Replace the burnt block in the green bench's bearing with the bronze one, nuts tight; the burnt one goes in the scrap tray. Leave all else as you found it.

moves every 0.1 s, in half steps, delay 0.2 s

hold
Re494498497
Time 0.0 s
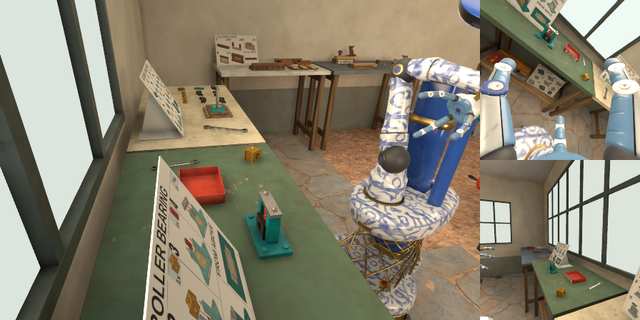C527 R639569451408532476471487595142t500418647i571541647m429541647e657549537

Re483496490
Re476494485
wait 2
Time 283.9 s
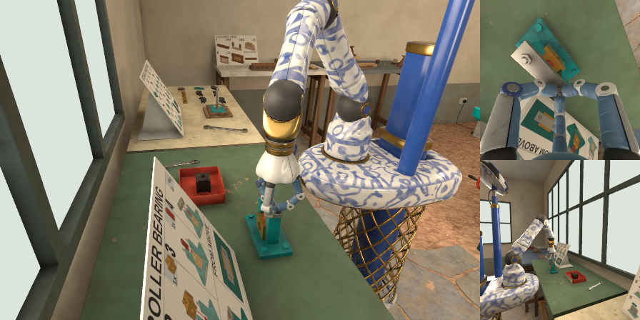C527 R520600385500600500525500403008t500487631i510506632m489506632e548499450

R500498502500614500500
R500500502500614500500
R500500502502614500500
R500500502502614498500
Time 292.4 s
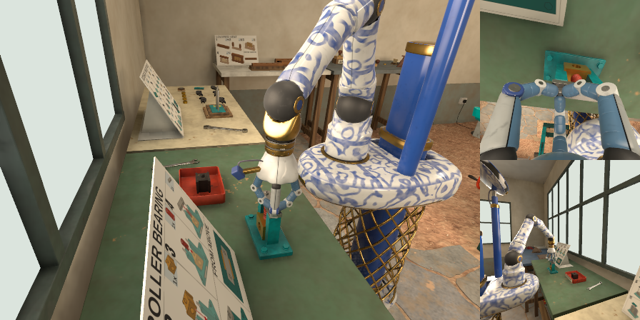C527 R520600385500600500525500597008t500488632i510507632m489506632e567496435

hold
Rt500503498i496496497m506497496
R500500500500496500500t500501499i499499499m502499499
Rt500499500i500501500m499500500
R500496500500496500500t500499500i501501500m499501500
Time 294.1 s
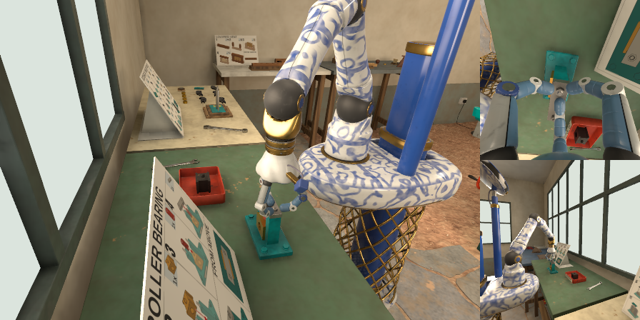C527 R520599385500600500400500492021t500481632i516510633m483509633e558496443

R500498502498384500500
R500498502498386500500
R500500500498384500500
R500500500500386500500
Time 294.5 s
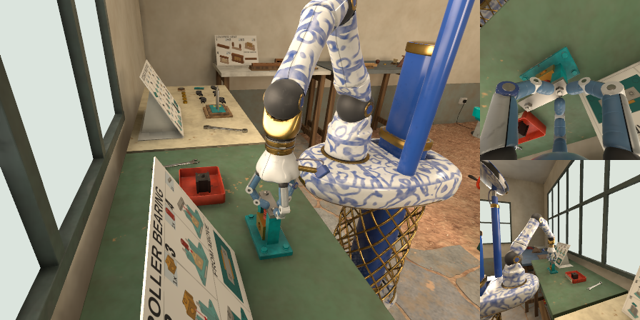C527 R520599385500600500441500419021t500481632i516510633m483509633e554496446

R500500500500386500500
R500500500498384500500
R500500500498386500500
R500500500498386500500
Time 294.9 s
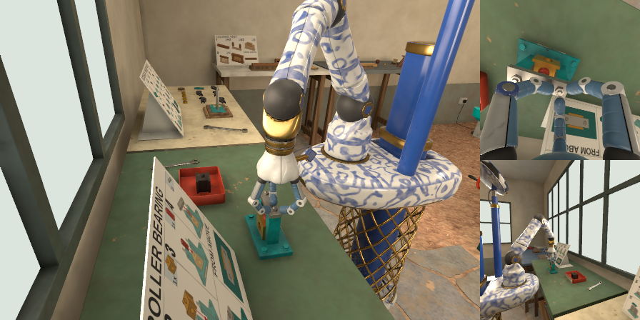C527 R520599385500600500534500406021t500481632i516510633m483509633e549498449

R500500500498384500500
R500500502498384500500
R502500500498386500500
R500500500498386502500
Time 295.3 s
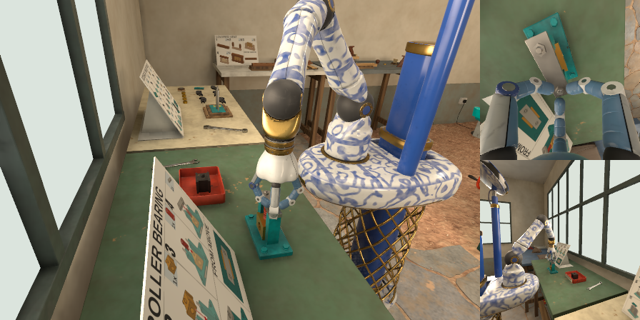C527 R519599385500600500589500455021t500481632i516510633m483509633e543501453

R500498500498392502500e468520520
R500500502500432500500
R500500500
hold
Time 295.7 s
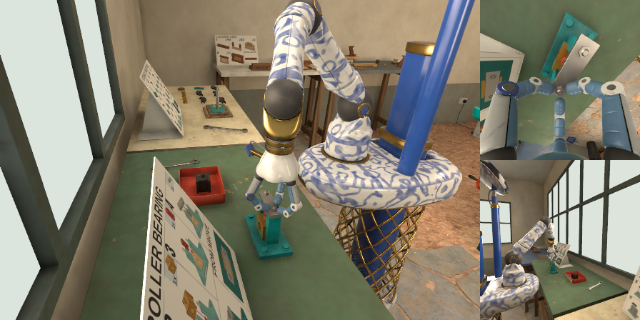C527 R519599385500600500596500526021t500481632i516510633m483509633e537504456

hold
R500502500t500503501i497498500m503499500
R500504500500504500500t500505501i496497500m505498500
R500504502t500505500i495497500m505498500
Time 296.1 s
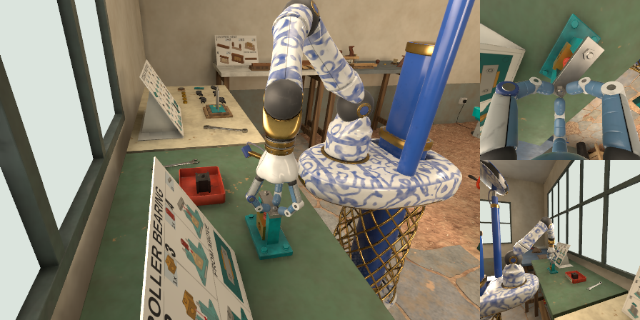C527 R519599385500600500597500526020t500482632i516509633m484509633e537505456

R500502502500504500500t500505500i495497500m505497500
R500500500500504500500t500500499i495497500m505497500
R500500500500512500500t500500499i499499499m501499499
R500500500500548500500t500502498i496498497m503498497
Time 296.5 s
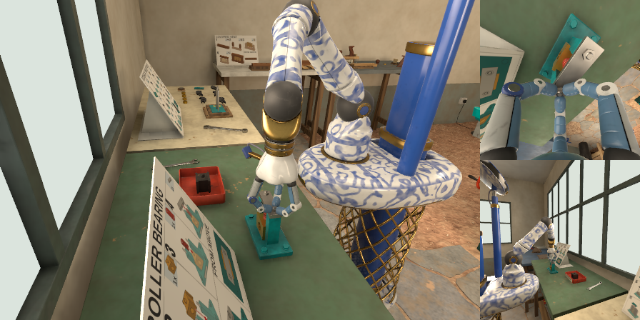C527 R519600385500600500597500523010t500487633i511506634m489507634e537504456

R500500500500586500500t500505497i494497495m505497495
R500500500502604500500t500506497i492496495m507496495
R500498500502608500500
R500498498502608500500
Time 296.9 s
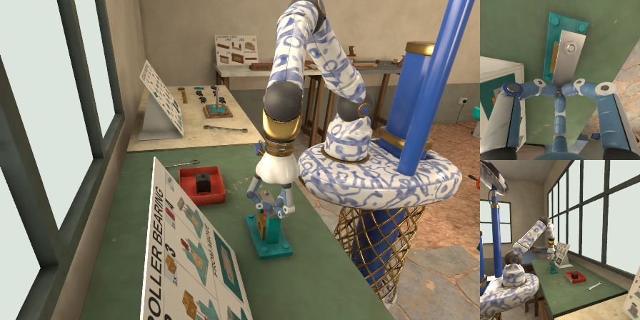C527 R520600385500600500591500459008t500487632i510506632m490506632e542502454

R500500500500606500500
R500500500500608500500m506496495
R500500500502610498500
R500500500502608498500
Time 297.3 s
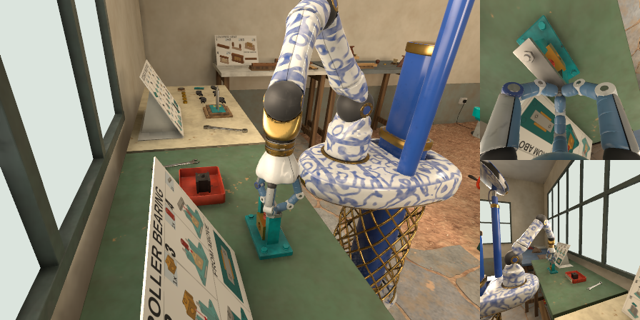C527 R520600385500600500543500410008t500488632i510506633m490506632e548499450

R500500500502608500500
R500500500502608500500
R500500500502610500500
R500500500502608500500
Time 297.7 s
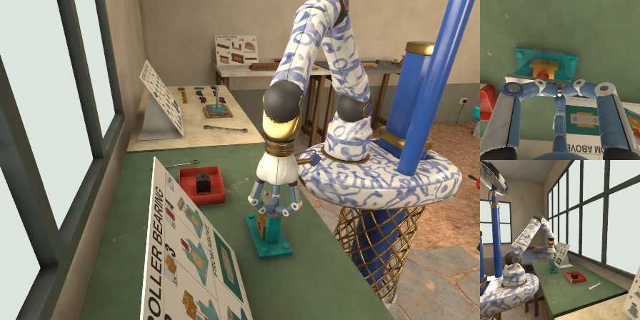C527 R520600385500600500463500407008t500488632i510506632m489506632e553497446

R500500500500608500500
R500500500500606500500
R500498500502608500500
R500498500502610500500
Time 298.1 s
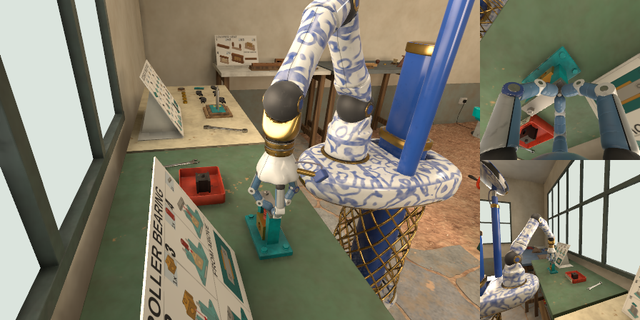C527 R520600385500600500407500463008t500488632i510506632m489506632e557496443

R500500500500608500500
R500500500500606500500e513498492
R502500500502608500500
R502500500502608500500
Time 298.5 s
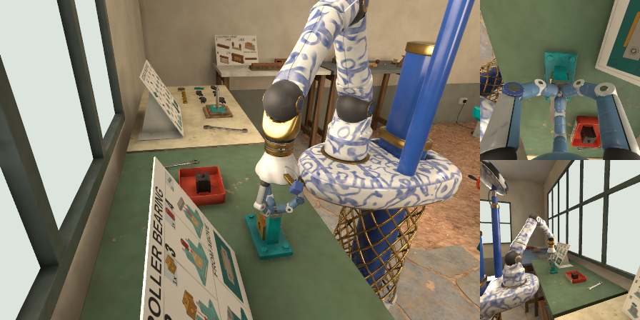C527 R520600385500600500409500542008t500488632i509506632m489506632e561496441

R502500500502600500500
R500498500500562500500
R500500500500522500500
hold
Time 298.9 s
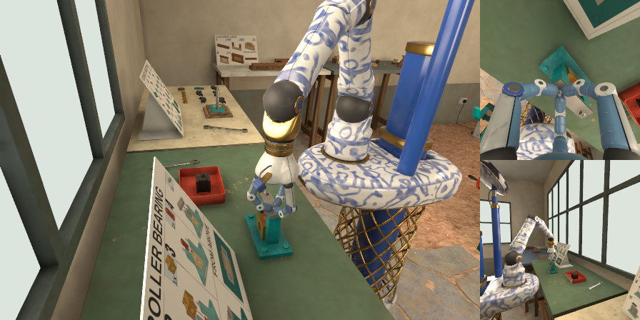C527 R520600385501600500456500590008t500488632i510506633m489507632e564496438

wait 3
Rt500502499i497498497m503497498
Rt500500501i499500500m501500500
R502498498t500499500i501500500m499501500
Rt500498500i501501500m498501500
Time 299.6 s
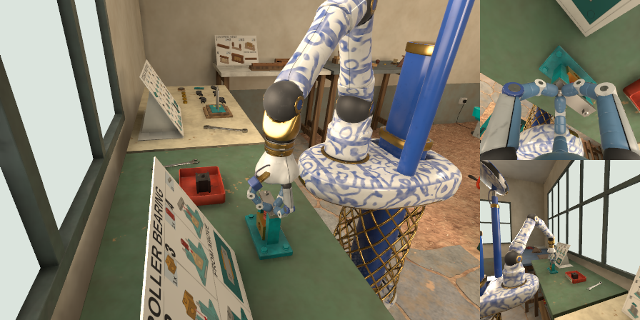C527 R520600385500600500457500590009t500488632i510506633m489507632e564496438

R500500500t500497499i502501499m498501499
Rt500497500i502501500m497501500
Rt500492500i508504499m493504500
Rt500490501i510505500m491504501
